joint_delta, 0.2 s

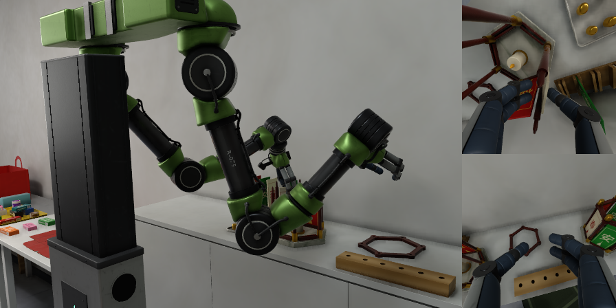R joints 50 9 129 70 -107 69, 501 -453 286, 81 -12 -58, -15 -99 0, 32, tips 0 -25 145, 12 24 147, -12 24 147. L joints -28 32 86 -33 -100 -99, 641 -28 156, 15 -23 -96, 53 84 -11, 22, tips 0 20 146, 12 -19 147, -12 -18 147. Torso joints 811. Base. Camera -615 -943 509, 72 68 -14, 69 -73 -3

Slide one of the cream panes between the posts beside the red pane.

R500500500500500500501t500501500i500500500m500500500 L497503498490500491492t500494500i500506500m500506500 B500500500
